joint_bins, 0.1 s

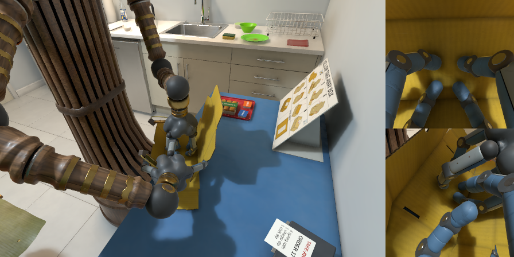R joints 67 64 -118 77 135 -76 -30, 516 -253 838, -32 84 -44, 92 38 5, 195, tips 0 -115 170, 45 0 179, -16 107 176, 29 0 135. L joints -22 19 -28 92 9 -109 30, 497 -162 801, 0 0 -100, -93 38 0, 39, tips 0 29 179, 31 0 179, 0 -29 179, -26 -6 178. Torso joints 424. Base. Camera 802 -721 1408, -33 71 -62, 92 39 -3

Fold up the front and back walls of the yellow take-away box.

128 128 128 128 128 128 128 245 128 130 128 128 128 128 128 128 128 128 128 128 128 128 128 128 128 128 128 53 128 128 128 127 128 128 128 128 128 126 131 128 128 128 128 128
